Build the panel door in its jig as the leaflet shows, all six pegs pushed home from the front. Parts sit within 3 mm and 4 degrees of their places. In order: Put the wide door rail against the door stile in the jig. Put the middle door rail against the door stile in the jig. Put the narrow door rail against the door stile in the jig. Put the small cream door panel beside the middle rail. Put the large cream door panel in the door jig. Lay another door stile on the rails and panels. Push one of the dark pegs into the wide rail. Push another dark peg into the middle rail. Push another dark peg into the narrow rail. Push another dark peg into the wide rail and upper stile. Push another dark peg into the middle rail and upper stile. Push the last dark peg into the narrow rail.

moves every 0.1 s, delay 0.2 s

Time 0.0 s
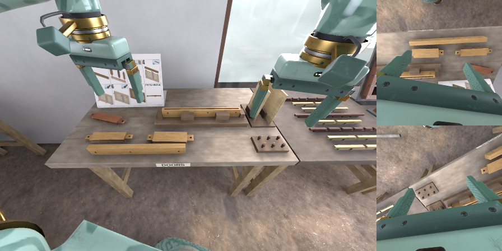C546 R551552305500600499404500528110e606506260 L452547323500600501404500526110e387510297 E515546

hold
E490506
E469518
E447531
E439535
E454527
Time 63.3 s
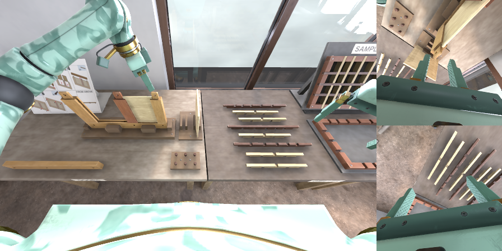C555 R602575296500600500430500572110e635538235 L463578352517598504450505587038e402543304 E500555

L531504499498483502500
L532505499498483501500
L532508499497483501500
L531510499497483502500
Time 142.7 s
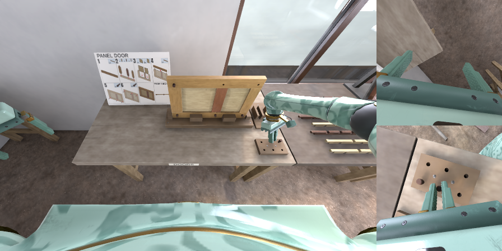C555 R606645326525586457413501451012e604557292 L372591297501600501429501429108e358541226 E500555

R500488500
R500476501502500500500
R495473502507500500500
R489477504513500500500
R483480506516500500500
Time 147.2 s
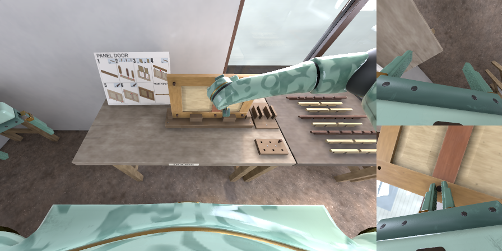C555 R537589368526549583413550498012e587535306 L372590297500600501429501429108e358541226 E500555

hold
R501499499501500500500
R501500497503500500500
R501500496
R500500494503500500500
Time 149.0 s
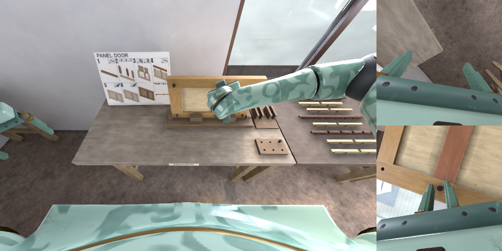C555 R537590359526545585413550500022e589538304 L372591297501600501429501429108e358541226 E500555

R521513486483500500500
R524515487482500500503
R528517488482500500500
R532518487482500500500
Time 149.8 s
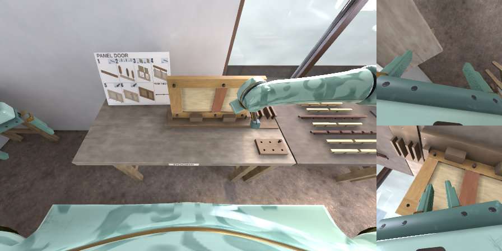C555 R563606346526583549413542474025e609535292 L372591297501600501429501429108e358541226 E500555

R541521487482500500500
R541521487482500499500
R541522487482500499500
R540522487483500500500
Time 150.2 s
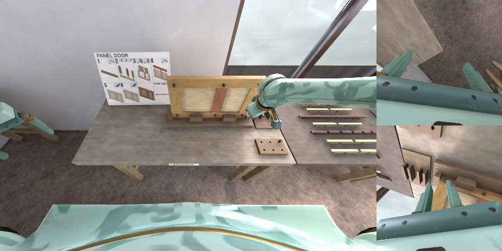C555 R579614341526593528413534465029e616536284 L372591297501600501429501429108e358541226 E500555

R539520487483500500500
R539520487482500500503
R536520488482500500500
R533519489482500500500
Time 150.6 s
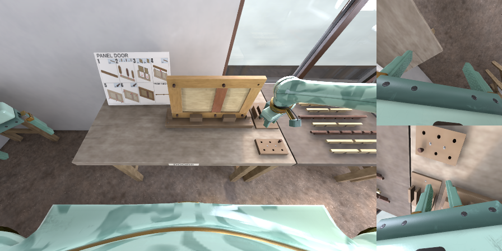C555 R596624335525597502413523457031e619540280 L372591297501600501429501429108e358541226 E500555

R531517490482500499500
R528515490483500499500
R523514491484499500500
R518512492485499500500
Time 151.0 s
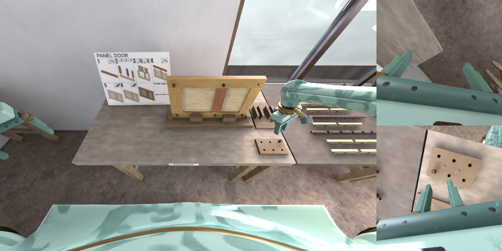C555 R610632330525594475413510453032e616544284 L372591297500600501429501429108e358541226 E500555

R513509494488500499500
R508505496491500499500
R504502498
R501500500499500500500
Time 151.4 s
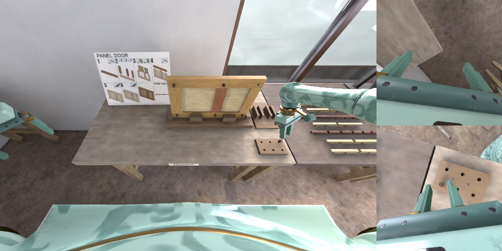C555 R617636327525587457413501451032e609550290 L372591297500600501429501429108e358541226 E500555

hold
hold
R500508497
R500516495500501500500
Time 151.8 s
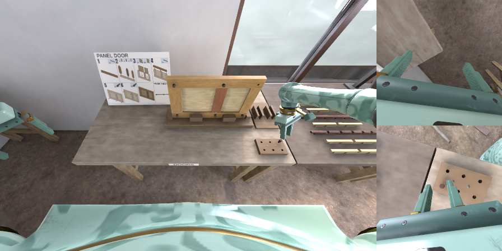C555 R617636327525587456413500451032e609550290 L372591297500600501429501429108e358541226 E500555

R500518497
R499516499e492508504
R499511499
R500506499500500500468
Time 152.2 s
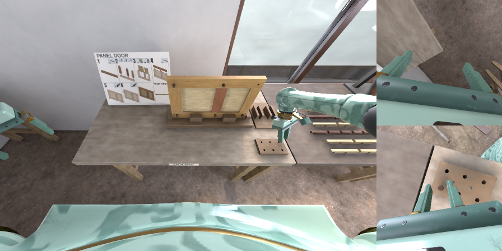C555 R617644326524586456413500452032e606555291 L372591297500600501429501429108e358541226 E500555

R500503500
R500501501
R500501500
hold
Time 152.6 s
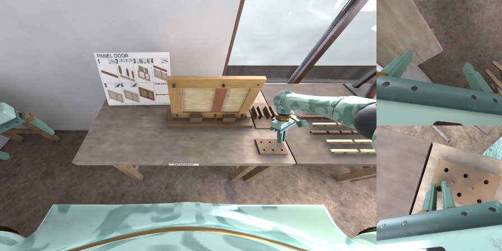C555 R617646326524586456412500452012e605556292 L372591297501600501429501429108e358541226 E500555

hold
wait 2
R500488499
R500476500501500501500
R497475502505503504500
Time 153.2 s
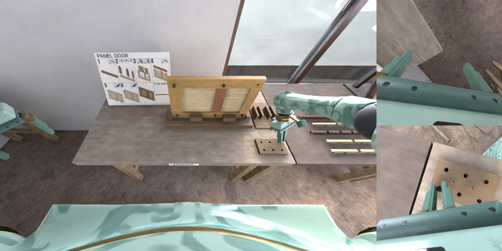C555 R617642326524587456413500451012e606555291 L372591297501600501429501429108e358541226 E500555

R493479503510506506500
R491483504512507507500
R490485506513508508500
R488485507514508508500
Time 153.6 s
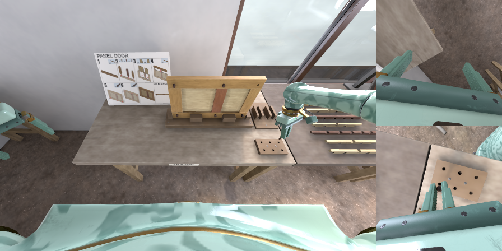C555 R614634327515593467409499458012e615547284 L372591297501600501429501429108e358541226 E500555

R486484506514508508500
R486483507513508508500
R485483508513508509500
R484481508514508509500
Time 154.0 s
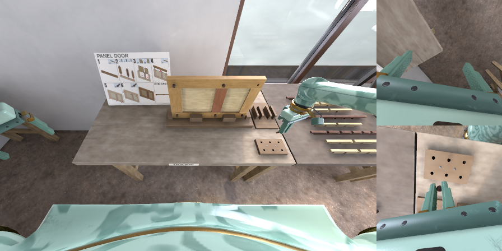C555 R607626331499599489405496470012e623543275 L372591297501600501429501429108e358541226 E500555

R483480508514508508500
R483480509513508508500
R482480509513508508500
R482479509514508508500
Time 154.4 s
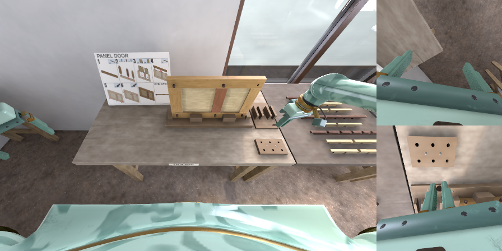C555 R601619335488599508403490480012e628540266 L372591297501600501429501429108e358541226 E500555

R483479510514508508500
R483479510514507509500
R483479510514507509500
R483479510514508508500
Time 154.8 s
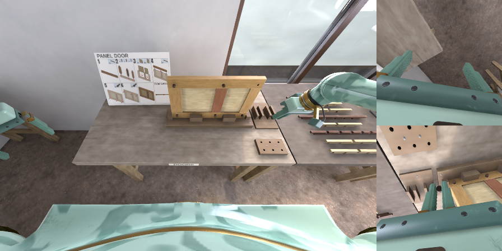C555 R593609339479593531402482488012e631540258 L372591297501600501429501429108e358541226 E500555

R484479510514508508500
R485480510514508508500
R485481510514508508500
R486482510514508508500
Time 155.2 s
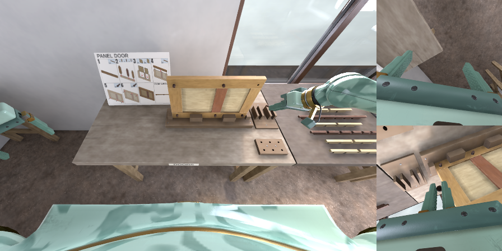C555 R585600344474581553404472495012e632540253 L372591297501600501429501429108e358541226 E500555

R488482510514508508500
R489483510514508508500
R490485510514508508500
R492486509513508507500
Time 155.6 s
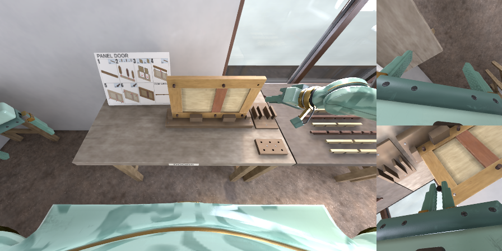C555 R579591349473562574409459500012e633540251 L372591297500600501429501429108e358541226 E500555

R493488508513507507500
R495490507511506506500
R497493505508504504500
R499496503504502502500
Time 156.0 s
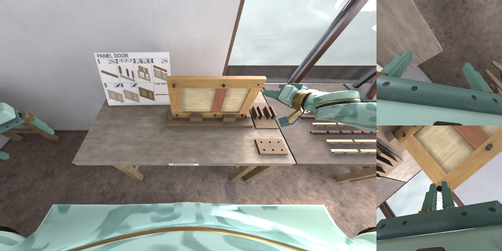C555 R576587352475547585413452501012e633543251 L372591297501600501429501429108e358541226 E500555

hold
hold
R496506503501500500500e498500508
R491512507
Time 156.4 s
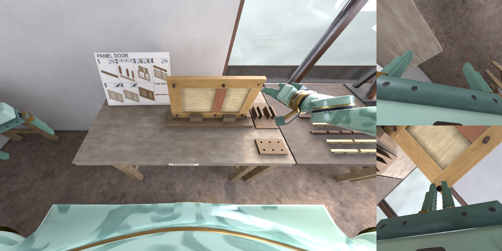C555 R576586353476544587413450501012e633543252 L372591297500600501429501429108e358541226 E500555

R493508509
R497504509
R500501510
R501500512
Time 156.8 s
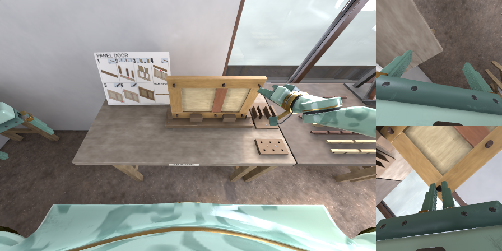C555 R573589357476543587413450501012e631544257 L372591297500600501429501429108e358541226 E500555

R500499514
R500499515499500500500
R500499513498500500500
R500499510497500500500
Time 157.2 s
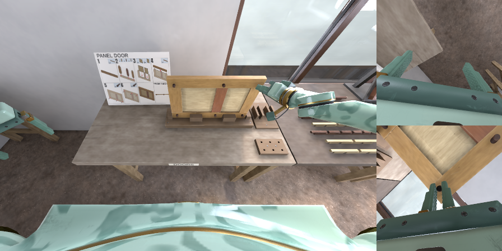C555 R574590363476543587413450501012e629544261 L372591297500600501429501429108e358541226 E500555

R500499509497500500500
R500498509497500500500
hold
hold
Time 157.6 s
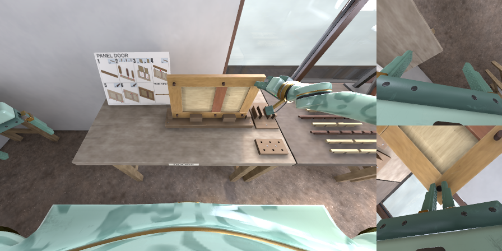C555 R574589367475548584414450503012e628543266 L372591297500600501429501429108e358541226 E500555

hold
R500499500502500500500
R500499498503500500500
R500500496503500500500
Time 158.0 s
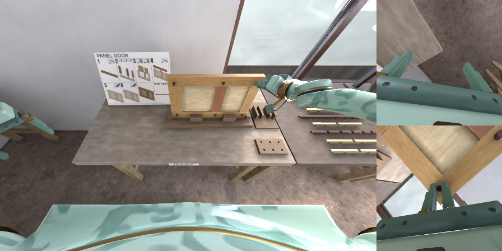C555 R574589367475547585414450503012e628543265 L372591297501600501429501429108e358541226 E500555

R500500494503500500500
R500500493503500500500
R500500494502500500500
R500500497
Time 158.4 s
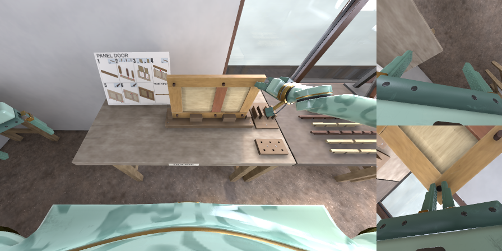C555 R574589364476543587413450501012e629545263 L372591297501600501429501429108e358541226 E500555

R500500499501500500510
hold
hold
hold
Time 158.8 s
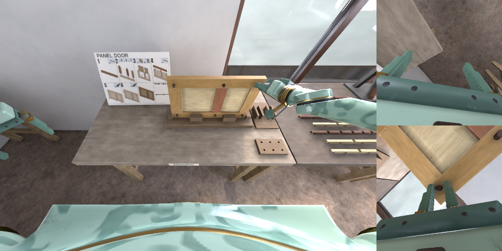C555 R573590364476542587413450500022e629545262 L372591297500600501429501429108e358541226 E500555

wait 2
R500501487500500500504
R501506474500500500526
R501520471
R500533474500500500512
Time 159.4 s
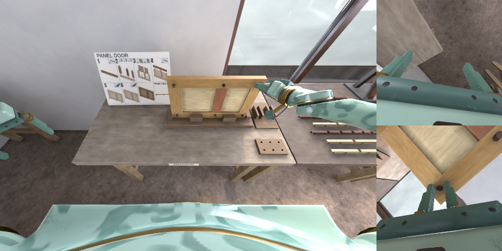C555 R574590360476542587413450500039e631545258 L372591297501600501429501429108e358541226 E500555

R500532481
R500524487e500504498
R500512493e499501501
R500503498
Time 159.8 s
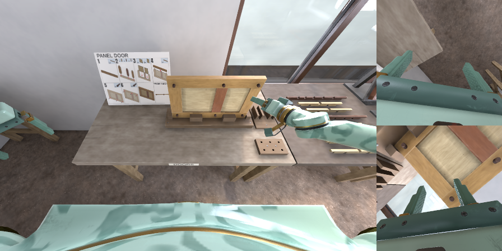C555 R574604349476543587413450500060e631549254 L372591297501600501429501429108e358541226 E500555

hold
hold
hold
hold
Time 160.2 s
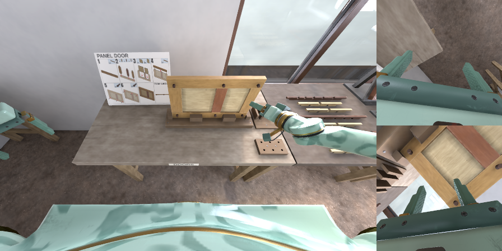C555 R574605349476543587413450500060e631549255 L372591297501600501429501429108e358541226 E500555

hold
hold
hold
hold
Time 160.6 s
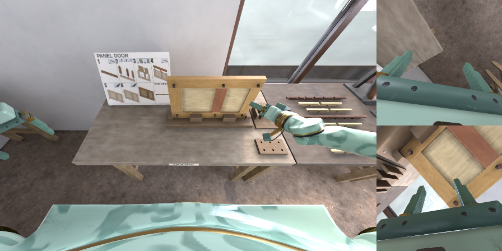C555 R574605349476543587413450500060e631549255 L372591297501600501429501429108e358541226 E500555

hold
hold
hold
hold
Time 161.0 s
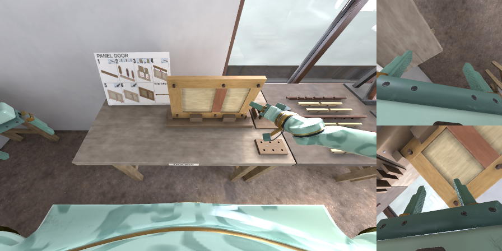C555 R574605349476543587413450500060e631549255 L372591297500600501429501429108e358541226 E500555

done
